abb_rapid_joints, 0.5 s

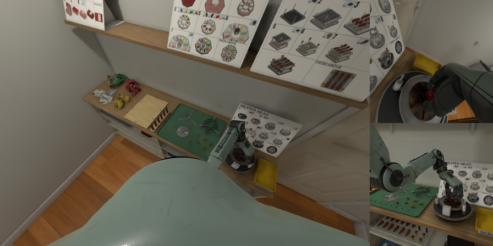R joints 42 19 80 -38 -103 92, 374 -437 970, 0 0 -100, -78 -62 0, 33, tips 19 30 149, 30 82 150, 8 82 150, -14 48 80. Torso joints 839. Base. Camera 101 -7 1807, 56 -5 -83, -10 -100 0
MoveAbsJ [42.4,19.1,80.2,-37.7,-102.8,91.6], vmax, fine, tool0;
g_MoveTo 33.2;
Set_thumb [19.5,29.9,148.9];
Set_index [30.5,82.1,149.6];
Set_middle [8.0,82.4,149.8];
Set_ring [-13.5,48.2,80.1];
Set_torso [839.1];
Set_base [0.0,0.0,0.0];

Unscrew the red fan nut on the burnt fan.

MoveAbsJ [42.4,18.8,80.2,-37.6,-102.2,91.3], vmax, fine, tool0;
g_MoveTo 23.1;
Set_thumb [19.5,35.9,148.8];
Set_index [30.5,78.1,149.6];
Set_middle [8.0,77.1,149.8];
Set_ring [-13.5,48.2,80.3];
Set_base [0.2,0.1,0.0];
